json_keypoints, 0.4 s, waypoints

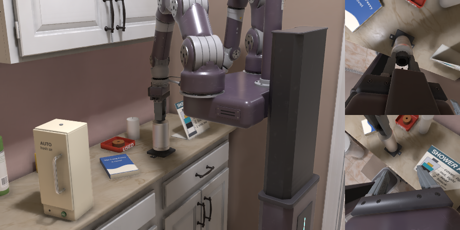R 345 -226 208, 34 46 -82, 80 -60 0, 75. L 414 -43 158, 1 0 -100, 33 -94 0, 35. Base. Camera -566 1116 614, 60 -75 -29, -79 -62 -1
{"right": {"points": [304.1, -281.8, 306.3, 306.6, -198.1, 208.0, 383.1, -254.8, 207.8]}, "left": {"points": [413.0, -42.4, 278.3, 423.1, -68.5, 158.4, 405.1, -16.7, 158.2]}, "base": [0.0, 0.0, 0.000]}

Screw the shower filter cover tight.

{"right": {"points": [304.2, -282.1, 306.3, 306.4, -198.4, 208.0, 383.0, -254.9, 207.7]}, "left": {"points": [414.5, -42.2, 278.5, 401.2, -61.5, 158.7, 425.5, -23.6, 158.3]}}
